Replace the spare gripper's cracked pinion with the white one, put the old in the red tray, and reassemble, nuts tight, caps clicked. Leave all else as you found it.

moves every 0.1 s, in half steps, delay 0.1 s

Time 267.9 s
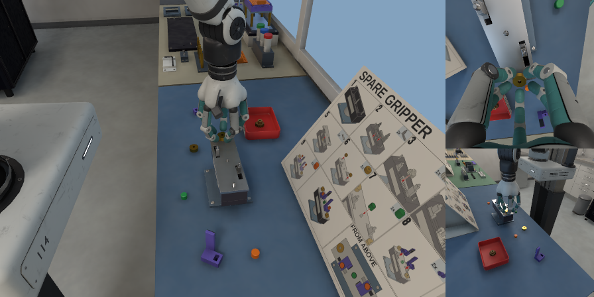C539 R494609399500600500434500575030t500477647i522493646m513518647r487519646l478493647e449469350

R499496498500392500500
R499498498499394498500
R497500497500394500500
R497500497500394500500
R499506498500402500500
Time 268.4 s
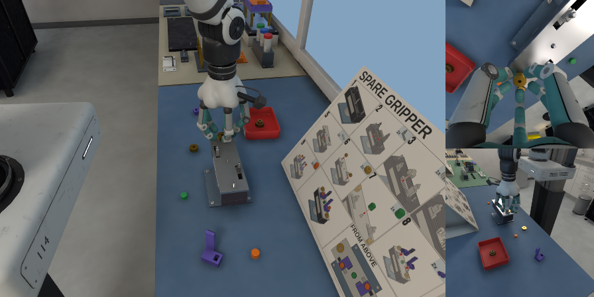C539 R494609399500600500401500487030t500477647i522493646m513518647r487519646l478493647e449469350

R499512498500416500500
R499510498500450500500
R497502497502482499500
R497498497
R497498497500500500500
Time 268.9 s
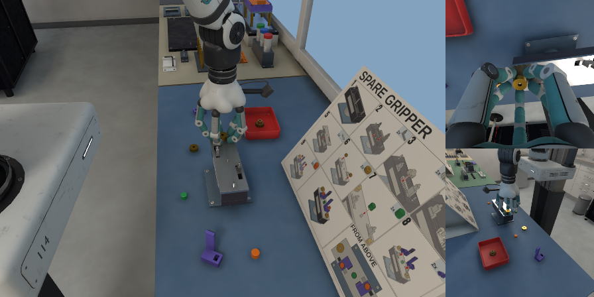C539 R494611399500600500420500441030t500477647i522493646m513518647r487519646l478493647e450470351

hold
Rt500502500i499500500m499499500r501499500l502501500
R499498498500502500500t500505500i496501500m497496500r502496500l505502500
R499496498500506500500t500505500l506502500
R499496498500510500500t500505500i496502500m497496500r503496500l506502500
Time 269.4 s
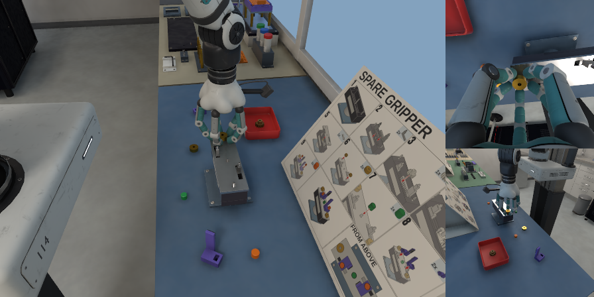C539 R494611399500600500419500441025t500480647i520493646m512516647r488517646l481494647e450470351

R497498497500522500500t500500499i496502500m497496500r503496500l506502499
R497498497500554500500i496502500m499500500r501500500l501500499
R497498497500588500500t500505498i497501498m497496497r502497498l506501497
R499498498500604500500t500511496i490504494m493491494r506491494l513504493
R499498498500608500500t500514494i484507490m490486490r510485490l520506489
